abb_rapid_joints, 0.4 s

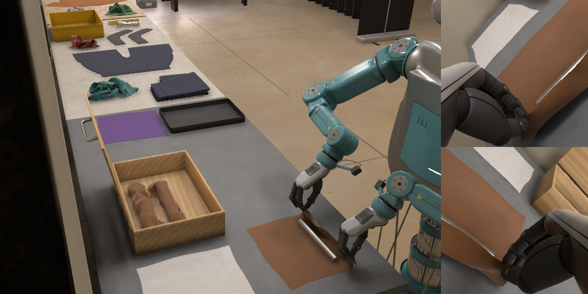R joints 54 33 -80 115 17 -85 81, 443 -101 901, 2 0 -100, 100 -3 2, 0, tips 15 42 122, 20 56 124, 4 58 124. L joints 41 35 -67 119 13 -84 68, 431 118 900, 1 0 -100, -100 4 -1, 0, tips 15 -42 123, 21 -54 125, 5 -53 123. Torso joints 373. Base. Camera 1070 892 1736, -30 -82 -48, -94 34 0
T_ROB_R: MoveAbsJ [53.8,33.1,-79.7,115.1,16.6,-85.3,80.8], vmax, fine, tool0;
T_ROB_R: g_MoveTo 0.0;
T_ROB_R: Set_thumb [15.1,41.8,122.2];
T_ROB_R: Set_index [20.5,55.8,124.0];
T_ROB_R: Set_middle [4.3,57.5,123.8];
T_ROB_L: MoveAbsJ [41.5,35.4,-66.7,119.1,13.0,-84.3,67.7], vmax, fine, tool0;
T_ROB_L: g_MoveTo 0.0;
T_ROB_L: Set_thumb [15.4,-41.8,122.6];
T_ROB_L: Set_index [20.5,-54.5,124.5];
T_ROB_L: Set_middle [4.8,-53.4,123.2];
Set_torso [372.6];
Set_base [0.0,0.0,0.0];

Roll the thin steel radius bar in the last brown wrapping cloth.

T_ROB_R: MoveAbsJ [54.7,32.0,-78.8,110.7,17.8,-82.6,78.7], vmax, fine, tool0;
T_ROB_R: Set_thumb [17.2,53.3,117.7];
T_ROB_R: Set_index [20.1,47.7,120.9];
T_ROB_R: Set_middle [4.4,54.6,122.5];
T_ROB_L: MoveAbsJ [43.0,34.1,-65.7,114.4,14.6,-81.7,65.6], vmax, fine, tool0;
T_ROB_L: Set_thumb [17.0,-54.2,117.6];
T_ROB_L: Set_index [20.0,-44.4,120.4];
T_ROB_L: Set_middle [4.9,-51.8,122.5];
Set_base [0.0,-0.2,0.0];
